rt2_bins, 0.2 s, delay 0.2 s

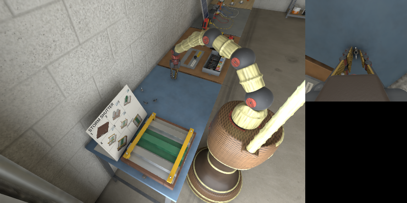R 663 -372 824, 0 0 -100, 80 60 0, 25. Base. Camera 226 769 1834, 34 -57 -75, -87 -49 -3

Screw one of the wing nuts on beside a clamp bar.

0 128 128 128 128 128 128 255 128 128 128
